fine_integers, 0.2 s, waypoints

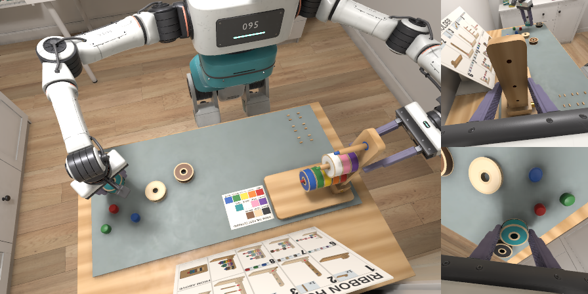R 421 -500 62, -25 -12 -96, 53 -85 -3, 63. L 578 175 196, 0 -82 -57, -100 0 0, 60. Base. Camera 779 -252 799, -47 12 -88, 25 97 -1
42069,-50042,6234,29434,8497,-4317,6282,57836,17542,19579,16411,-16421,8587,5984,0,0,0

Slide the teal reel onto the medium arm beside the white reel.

43915,-44688,8109,30169,10322,-2547,5282,57844,17543,19578,16407,-16414,8608,4982,0,2,-1
